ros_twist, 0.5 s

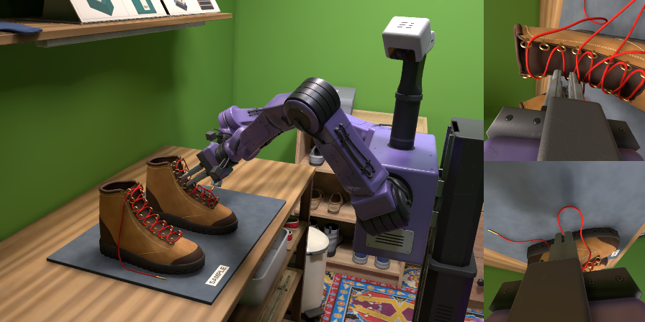R 586 -56 88, 5 48 -88, -99 12 0, 3. L 603 111 159, 79 2 -61, -61 -2 -79, 12. Base. Camera 58 1267 671, 30 -89 -34, -94 -33 4

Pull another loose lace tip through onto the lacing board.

right_twist: {linear: {x: -0.019, y: -0.154, z: -0.076}, angular: {x: -0.35, y: 0.05, z: -0.13}}
right_gripper: {position: 0.000}
left_twist: {linear: {x: 0.000, y: 0.000, z: 0.000}, angular: {x: 0.00, y: 0.00, z: 0.00}}
left_gripper: {position: 0.012}
cmd_vel: {linear: {x: 0.000, y: 0.000}, angular: {z: 0.000}}
